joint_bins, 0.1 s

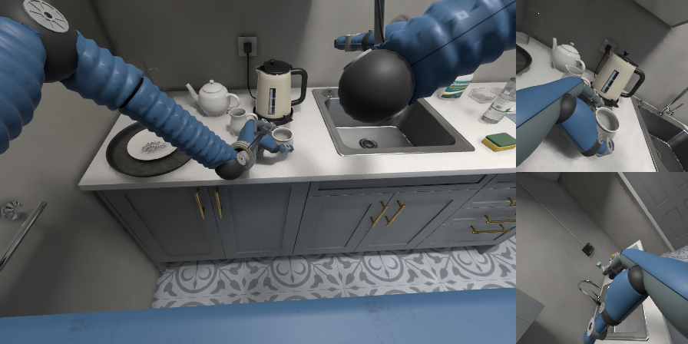R joints 141 27 45 141 55 109 42, 626 -310 424, 97 -3 -25, -3 -100 0, 154, tips 26 -17 196, 37 167 199, 7 168 200, -22 168 194. L joints 101 3 36 96 -1 53 31, 776 -123 44, 37 -78 -50, -91 -43 0, 78, tips 26 -21 198, 42 -124 200, 11 -126 200, -18 -69 90. Torso joints 350. Camera 101 -7 603, 68 -4 -73, -5 -100 0

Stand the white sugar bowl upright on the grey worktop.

128 128 128 128 128 128 128 255 128 128 128 128 128 128 128 128 128 128 128 128 128 128 128 128 128 128 128 132 128 132 128 128 126 128 128 125 128 128 128 128 128
